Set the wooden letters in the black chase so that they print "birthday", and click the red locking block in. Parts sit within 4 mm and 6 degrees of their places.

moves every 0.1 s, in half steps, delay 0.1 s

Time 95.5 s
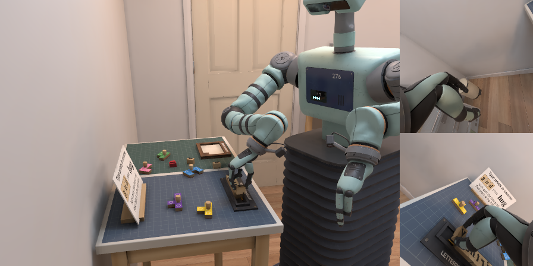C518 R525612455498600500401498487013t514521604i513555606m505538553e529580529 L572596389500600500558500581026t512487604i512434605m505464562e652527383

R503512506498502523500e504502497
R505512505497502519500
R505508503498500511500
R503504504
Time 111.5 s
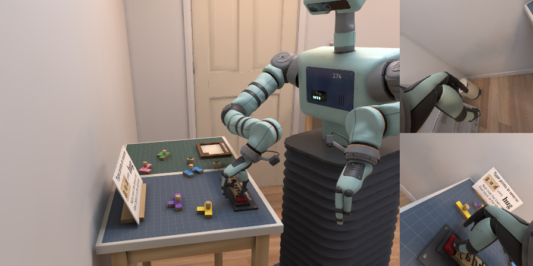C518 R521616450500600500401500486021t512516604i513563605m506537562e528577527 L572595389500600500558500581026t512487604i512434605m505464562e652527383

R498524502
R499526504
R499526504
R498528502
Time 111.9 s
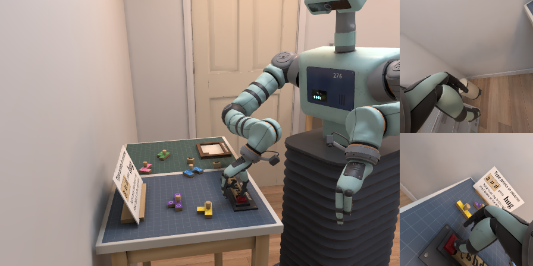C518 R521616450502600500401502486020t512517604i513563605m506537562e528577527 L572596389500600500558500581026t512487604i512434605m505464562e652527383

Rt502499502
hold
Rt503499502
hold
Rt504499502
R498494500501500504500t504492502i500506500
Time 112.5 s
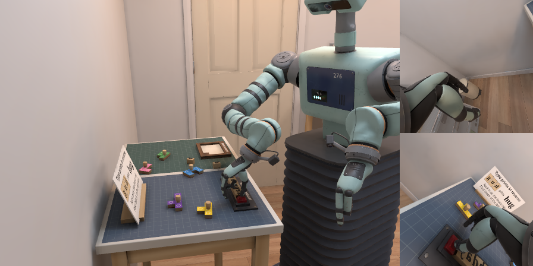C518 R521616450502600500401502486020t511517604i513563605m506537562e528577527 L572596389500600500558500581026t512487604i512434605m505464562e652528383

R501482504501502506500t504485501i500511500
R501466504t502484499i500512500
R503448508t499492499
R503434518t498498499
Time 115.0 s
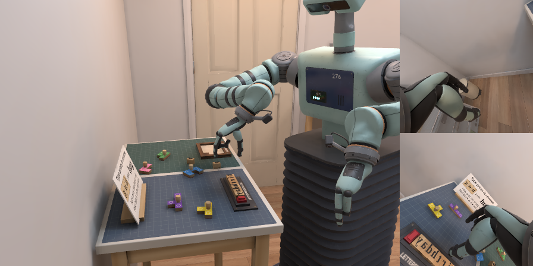C518 R517590466498600501401498486041t513503605i512575605m506537562e514560538 L572596389500600500558500581026t512487604i512434605m505464562e652527383

done
